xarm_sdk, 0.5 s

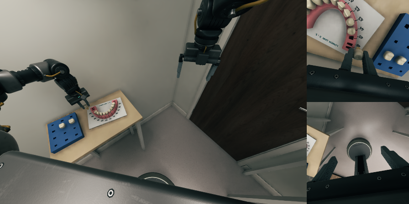R 520 -85 422, 0 0 -100, 0 -100 0, 110. L 482 541 123, 0 1 -100, -82 57 0, 23. Base. Camera 126 13 700, 63 11 -77, 18 -98 0
right.set_servo_cartesian([520.5, -84.9, 422.0, 179.9, 0.0, 0.0])
right.set_gripper_position(850)
left.set_servo_cartesian([482.3, 540.9, 122.9, 180.0, 0.5, -124.4])
left.set_gripper_position(181)
base.move(0.0, 0.0, 0.0)

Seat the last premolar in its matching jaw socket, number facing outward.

right.set_servo_cartesian([520.5, -84.4, 422.0, 180.0, 0.0, 0.0])
left.set_servo_cartesian([496.2, 515.9, 91.9, 180.5, 0.5, -122.9])
left.set_gripper_position(158)
base.move(-0.2, 0.0, 0.0)
